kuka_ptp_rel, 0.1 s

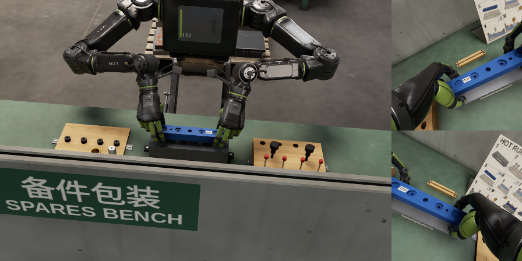R joints 66 39 -63 115 47 -80 71, 503 -86 889, 0 26 -97, 100 1 0, 50, tips 15 14 124, 24 79 125, 6 80 125, -10 41 63, -21 39 59. L joints 79 45 -81 115 52 -70 79, 503 98 888, 0 -26 -97, -100 0 0, 51, tips 15 -14 124, 23 -80 126, 6 -80 126, -10 -40 63, -21 -39 59. Torso joints 334. Base. Camera 1545 74 1869, -73 -3 -68, -8 100 4

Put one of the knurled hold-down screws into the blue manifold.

R: PTP_REL {A1 0.41, A2 -0.05, A3 0.27, A4 0.10, A5 0.46, A6 -0.46, A7 -0.04}
R: GRIP(50.9)
R: SET_ring({ring_x 0.0, ring_y 0.1, ring_z 1.5})
L: PTP_REL {A1 0.44, A2 0.05, A3 0.33, A4 0.05, A5 0.63, A6 -0.38, A7 -0.24}
L: GRIP(51.0)
